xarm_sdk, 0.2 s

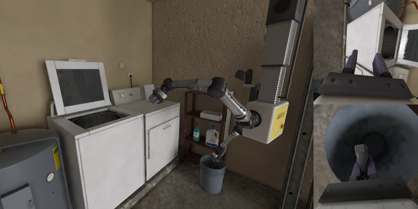R 488 -149 399, 36 9 -93, -2 -99 -10, 12. L 484 734 1238, 38 60 -70, 81 15 57, 42. Base. Camera -393 1304 1465, 80 -55 -24, -57 -82 0
right.set_servo_cartesian([488.3, -148.9, 398.9, -173.8, -20.9, -3.2])
right.set_gripper_position(105)
left.set_servo_cartesian([484.2, 733.9, 1237.7, 140.7, -25.3, 119.9])
left.set_gripper_position(376)
base.move(0.0, 0.0, 0.0)

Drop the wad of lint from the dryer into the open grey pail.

right.set_servo_cartesian([488.6, -149.5, 389.1, -173.8, -20.9, -3.5])
right.set_gripper_position(79)
left.set_servo_cartesian([484.6, 733.5, 1237.7, 140.7, -25.3, 119.8])
base.move(0.2, 0.1, 0.0)
